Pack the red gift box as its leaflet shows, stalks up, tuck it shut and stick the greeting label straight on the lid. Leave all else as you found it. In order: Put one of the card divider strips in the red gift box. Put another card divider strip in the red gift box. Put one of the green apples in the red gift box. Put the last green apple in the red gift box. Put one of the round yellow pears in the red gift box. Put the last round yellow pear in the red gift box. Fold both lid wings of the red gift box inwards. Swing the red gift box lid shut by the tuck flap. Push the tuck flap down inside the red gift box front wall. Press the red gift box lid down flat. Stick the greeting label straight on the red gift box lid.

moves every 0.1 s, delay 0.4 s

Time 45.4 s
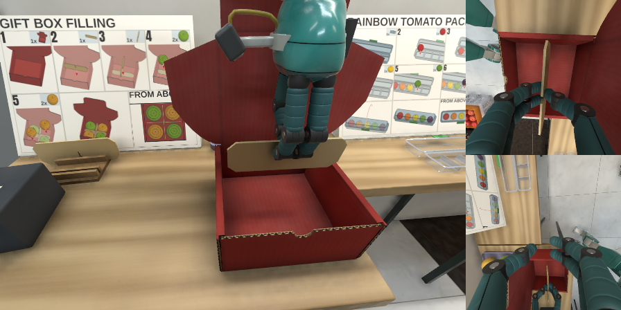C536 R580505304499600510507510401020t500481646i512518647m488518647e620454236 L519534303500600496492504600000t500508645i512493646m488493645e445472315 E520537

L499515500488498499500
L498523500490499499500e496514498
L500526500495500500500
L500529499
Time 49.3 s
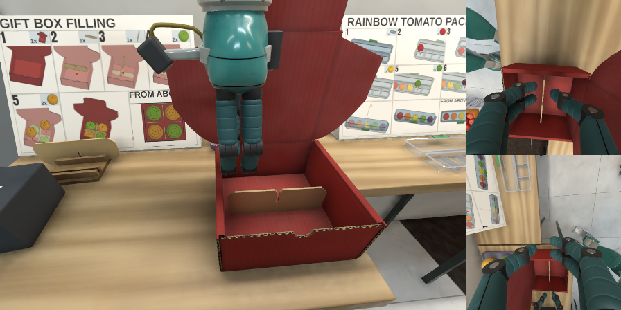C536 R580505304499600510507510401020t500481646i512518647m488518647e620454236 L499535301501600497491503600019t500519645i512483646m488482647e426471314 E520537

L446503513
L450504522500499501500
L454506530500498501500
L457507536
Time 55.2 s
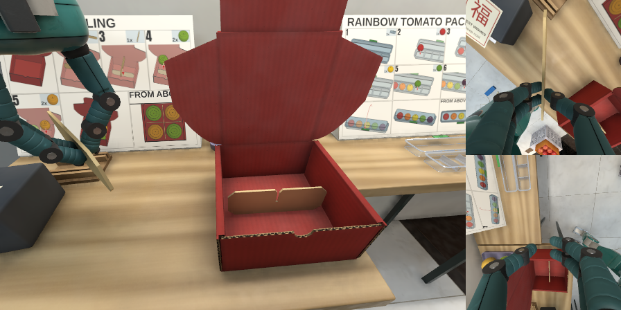C536 R580505304499600510507510401020t500481646i512518647m488518647e620454236 L463527294497600498569504572000t500508645i512492646m488493647e391458299 E520537

L539501500500519500500e545509516
L540500501500518500500e545506512
L540501501501518499500
L540503501500519499500
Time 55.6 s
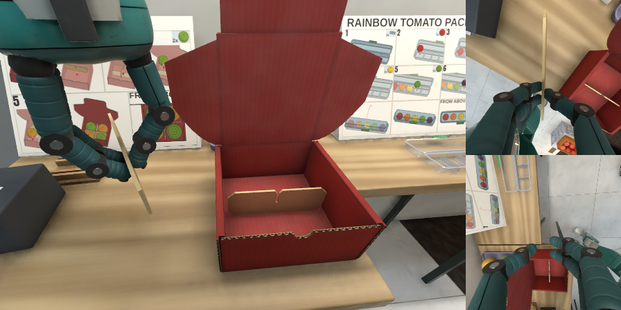C536 R580505304499600510507510401020t500481646i512518647m488518647e620454236 L478527289496600498586504551000t500508645i512492646m488493647e408463309 E520537

L541504503500516500500
L543507507500510500500
L541509509501505499500
L533510508501502499500
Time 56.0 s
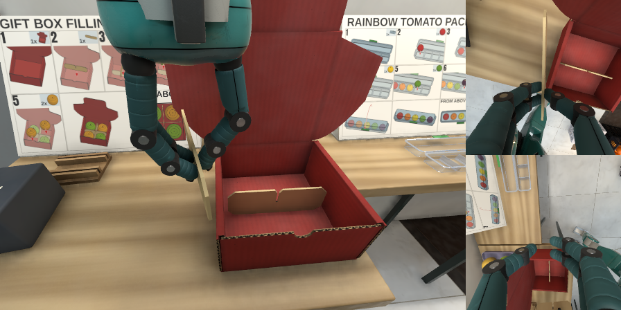C536 R580505304499600510507510401020t500481646i512518647m488518647e620454236 L493528289496600499596504529000t500508645i512492646m488493647e427466315 E520537

L522507506
L511504504
L505502502
hold
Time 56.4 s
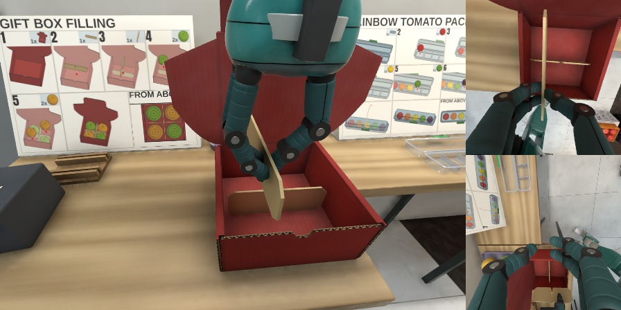C536 R580505304499600510507510401020t500481646i512518647m488518647e620454236 L513531292496600499600504509000t500508645i512492646m488493647e445469316 E520537

hold
hold
L501506502500501501500
L501512504500503502500
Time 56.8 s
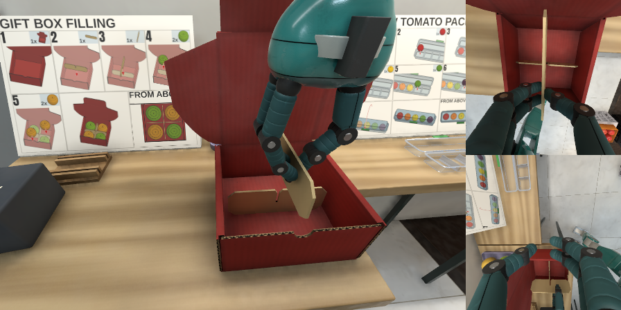C536 R580505304499600510507510401020t500481646i512518647m488518647e620454236 L519533294496600500600504508000t500508645i512492646m488493647e450471315 E520537

L502515504500503502500
L502515504500503501500
L501514502
L500513501
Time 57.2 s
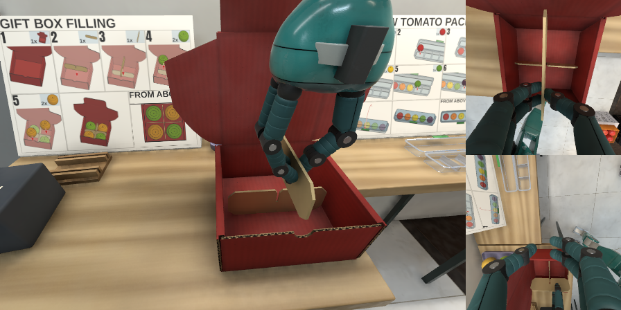C536 R580505304499600510507510401020t500481646i512518647m488518647e620454236 L519535294495600500600505507000t500508645i512492646m488493647e451471315 E520537

L500512500m500511495
L500512499
L500514500
L500517500
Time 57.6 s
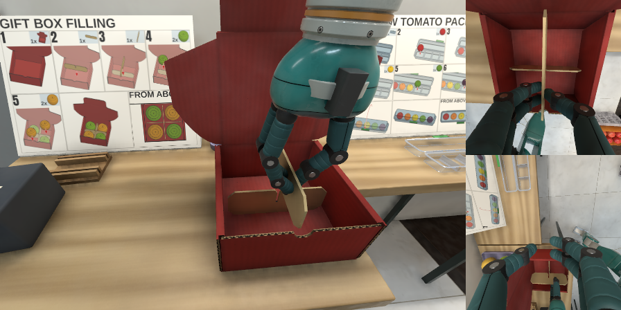C536 R580505304499600510507510401020t500481646i512518647m488518647e620454236 L520541296494600500600506504000t500508645i512492646m488493647e452474314 E520537

L500518500
L500518500
L500518500
L500516500
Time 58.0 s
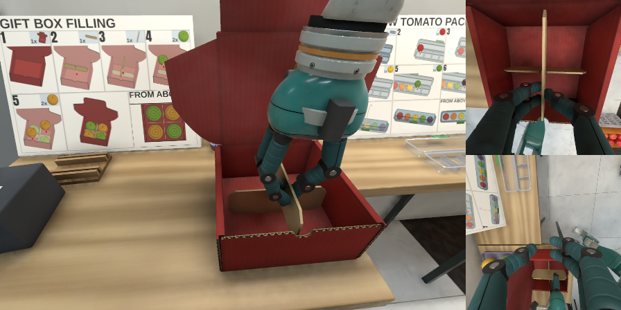C536 R580505304499600510507510401020t500481646i512518647m488518647e620454236 L520547296494600500600506504000t500508645i512492646m488493646e452478314 E520537

L500510500
hold
L500501500
hold
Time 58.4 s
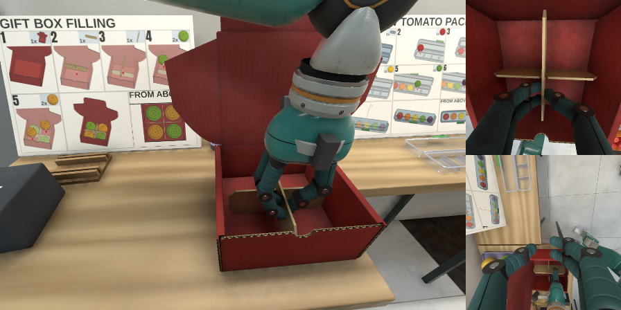C536 R580505304499600510507510401020t500481646i512518647m488518647e620454236 L520554296493600500600507504000t500508645i512492646m488493646e453482313 E520537

Lt500492496i500507497m500508496
Lt500497499i500502499m500503499
Lt500501500i500499500m500499500
Lt500502500i500498500m500498500
Lt500503500i500497500m500497500
Lt500504500i500496500m500496500
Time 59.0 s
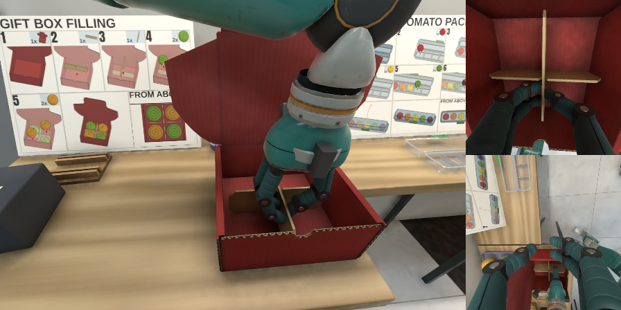C536 R580505304499600510507510401020t500481646i512518647m488518647e620454236 L520556295494600500600506504000t500508645i512492646m488493646e453483312 E520537

Lt500513500i500488500m500487500
Lt500520500i500481500m500480500
Lt500525500i500474500m500474500
Lt500527500i500472500m500472500
Li500480500
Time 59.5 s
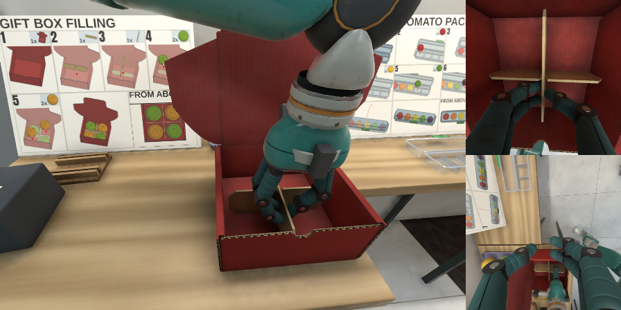C536 R580505304499600510507510401020t500481646i512518647m488518647e620454236 L520556295493600500600507504004t500511645i512489646m488490646e453483312 E520537

hold
hold
hold
L500499500
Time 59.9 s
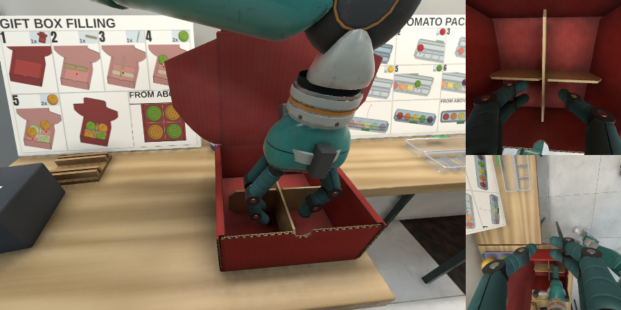C536 R580505304499600510507510401020t500481646i512518647m488518647e620454236 L520556295494600500600506504054t500536646i512465647m488466647e453483312 E520537

L500498500
L500496500
L500490500
L500482500
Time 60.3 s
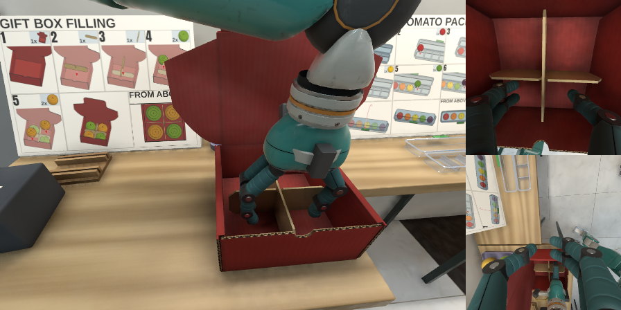C536 R580505304499600510507510401020t500481646i512518647m488518647e620454236 L520556295494600500600506504076t500547645i512454647m488454646e453483312 E520537

L500473500
L498465499500499500500
L487462495499494500500
L475462491498489499500
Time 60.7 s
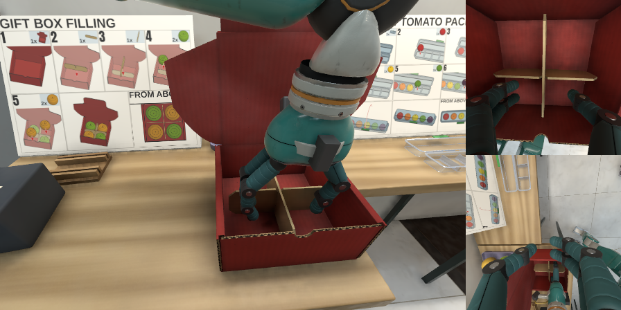C536 R580505304499600510507510401020t500481646i512518647m488518647e620454236 L520553296494600500600506504076t500547645i512454647m488454646e453482313 E520537

L466465488497485498500
L461468486497483498500e459481502
L459471486497482498500e457480499
L460470488497481498500
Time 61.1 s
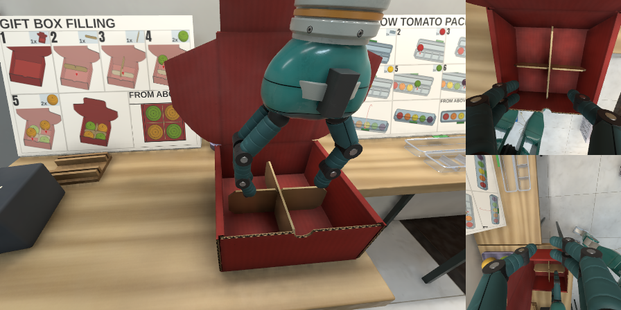C536 R580505304499600510507510401020t500481646i512518647m488518647e620454236 L516538294494600499599506510076t500548645i512454647m488454646e450475314 E520537

L463470495497481498500
L467470505498482499500
L472470517499482500500
L475470527500481500500
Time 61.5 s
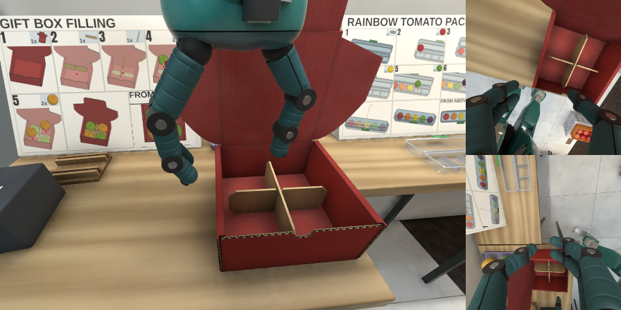C536 R580505304499600510507510401020t500481646i512518647m488518647e620454236 L500524288499600495594502534076t500548645i512454647m488454646e433467316 E520537

L478470534500481500500
L478469537500481500500
L478469537500482500500
L480470536501482500500
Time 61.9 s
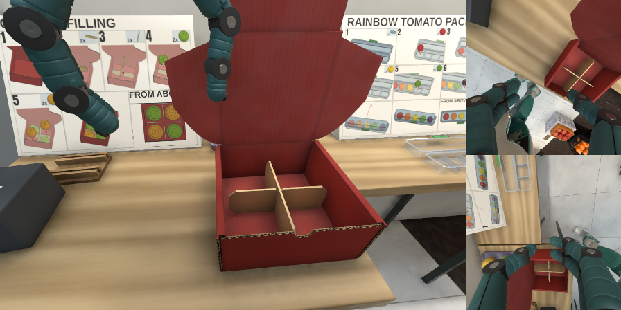C536 R580505304499600510507510401020t500481646i512518647m488518647e620454236 L487511292503600494581501558076t500548645i512454647m488454646e414458312 E520537

L484475536501482500500
L489480537501481500500
L497488537500481499500
R500500500 L505497536499482498500
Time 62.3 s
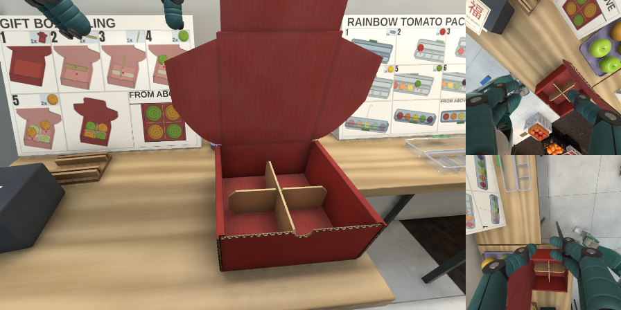C536 R580505304499600510507510401020t500481646i512518647m488518647e620454236 L477498308505600495562500578076t500548645i512454647m488454646e401450305 E520537

L515507536499482497500
L523515536499482496500
L528522536499482496500e524510514
L531525535500482496500
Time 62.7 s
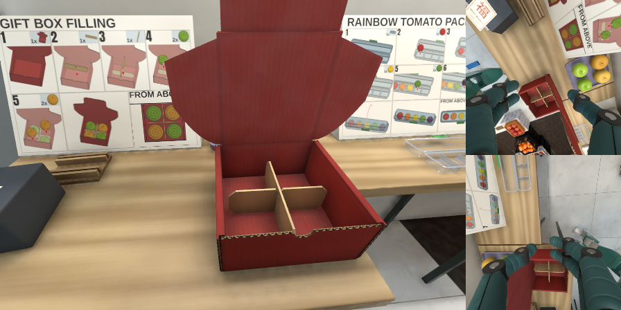C536 R580505304499600510507510401020t500481646i512518647m488518647e620454236 L473490321507600497541500591076t500548645i512454647m488454646e399447303 E520537

L531528533500482495500
L529531531499482495500
L523534526499482496500
L518536520500482496500
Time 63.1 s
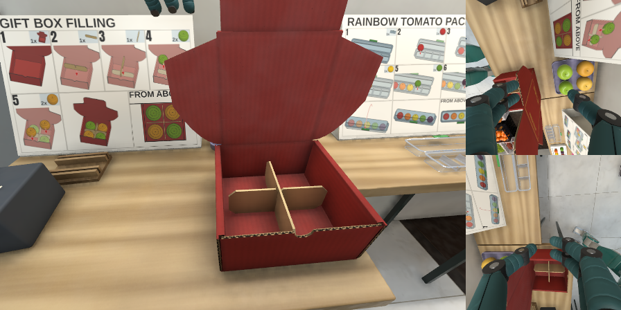C536 R580505304499600510507510401020t500481646i512518647m488518647e620453236 L484497339514599497512501599076t500548645i512454647m488454646e408451308 E520537

L512539514501482496500
L508541510501482497500
L505542508500481497500
L503543506500482497500
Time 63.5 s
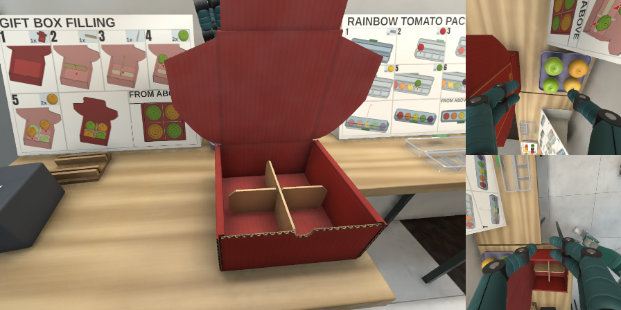C536 R580505304499600510507510401020t500481646i512518647m488518647e620453236 L494509350519598499489503599076t500548645i512454647m488454646e419458313 E520537

L502540505500484498500
L502532504501487498500
L501519502501492499500
L500508500500497499500
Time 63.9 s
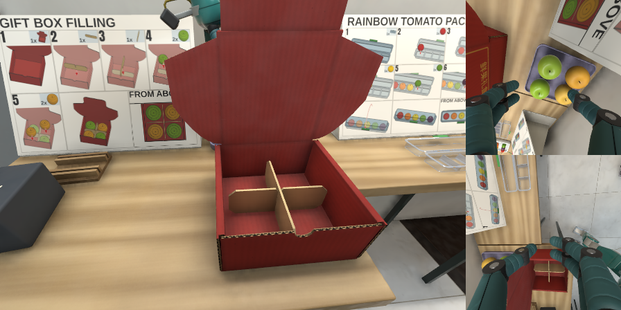C536 R580505304499600510507510401020t500481646i512518647m488518647e620454236 L498528355523597506459504591076t500548645i512454647m488454646e421467314 E520537

L500502500500499499500
hold
hold
L500510502
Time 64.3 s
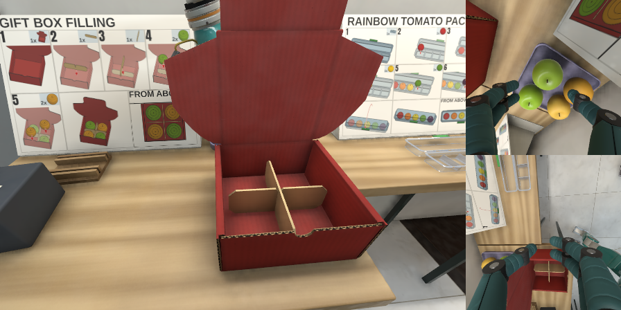C536 R580505304499600510507510401020t500481646i512518647m488518647e620454236 L499540357524597510445504584076t500548645i512454647m488454646e422473313 E520537

L500520504
L500526504
L500524503
L500524501
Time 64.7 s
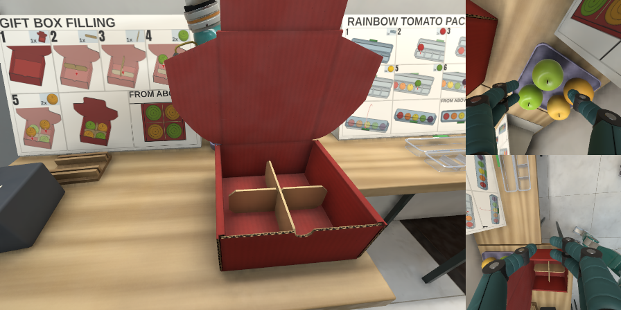C536 R580505304499600510507510401020t500481646i512518647m488518647e620454236 L499540357524596510445505583076t500548645i512454647m488454646e421474313 E520537

L501521500
L500514500
hold
hold
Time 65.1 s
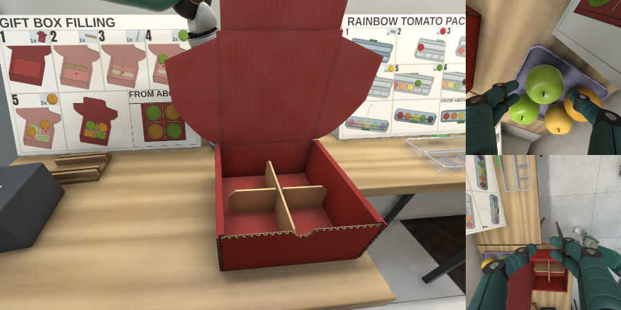C536 R580505304499600510507510401020t500481646i512518647m488518647e620454236 L499551358524597510445505583076t500548645i512454647m488454646e423479313 E520537

hold
Lt500491500i500508500m500509500
Lt500488500i500512500m500512500
Lt500488500i500512500m500512500
Lt500499500i500499500m500501500
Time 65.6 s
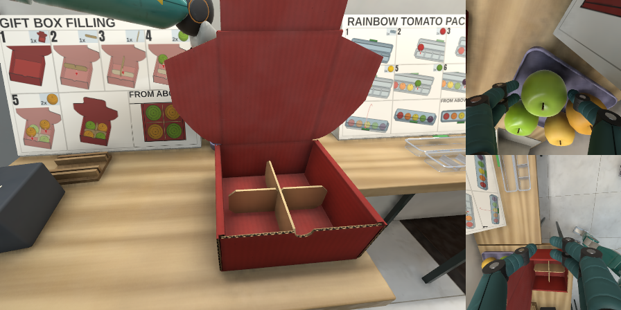C536 R580505304499600510507510401020t500481646i512518647m488518647e620454236 L499556358524596510445505583076t500548645i512454647m488454646e425482312 E520537

Lt500492499i500503500m500505500
Lt500484497i500509498m500511498
Lt500480496i500514498m500515498
hold
Lt500479496i500516498m500518497
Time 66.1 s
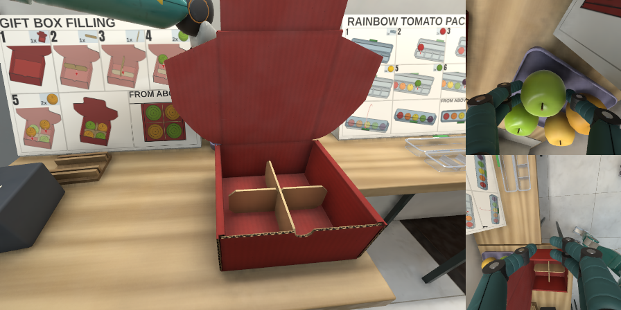C536 R580505304499600510507510401020t500481646i512518647m488518647e620454236 L499556358524596510445505583065t500542646i512460647m488460647e424482312 E520537

Lt500479496
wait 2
L500493500
L500485500
L500474500
L499466496500501500500
L496458486502506499500
L492457476504512497500
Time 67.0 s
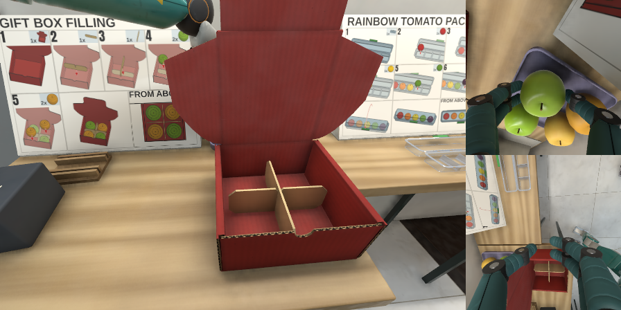C536 R580505304499600510507510401020t500481646i512518647m488518647e620454236 L499555358524597510445505583061t500540645i512461646m488461646e424482312 E520537

L479464475505516495500
L466473480505517495500e453481482
L455485486504516494500e450484476
L449494490503516494500e450487471
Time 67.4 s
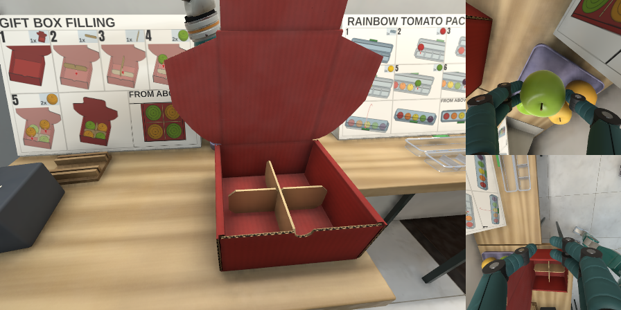C536 R580505304499600510507510401020t500481646i512518647m488518647e620453236 L498541356525596511448504585061t500540645i512461646m488461646e420475313 E520537

L450500482501516497500
L456498473500516500500
L465497462499516503500
L472497455498515505500
